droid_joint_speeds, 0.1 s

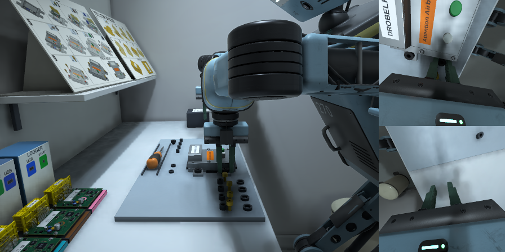R joints 117 64 -82 117 -89 95 -38, 453 -312 93, 1 0 -100, 100 2 1, 28. L joints 127 28 -103 118 90 -78 0, 413 83 32, 1 0 -100, -100 -1 -1, 19. Torso joints 364. Base. Camera 450 759 308, 8 -97 -23, -100 -7 -4

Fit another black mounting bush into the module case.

[0.00, 0.00, 0.00, 0.00, 0.00, 0.00, 0.00, 0.75, 0.00, 0.00, 0.00, 0.00, 0.00, 0.00, 0.00, 0.74, 0.000, 0.000, 0.000, 0.00]
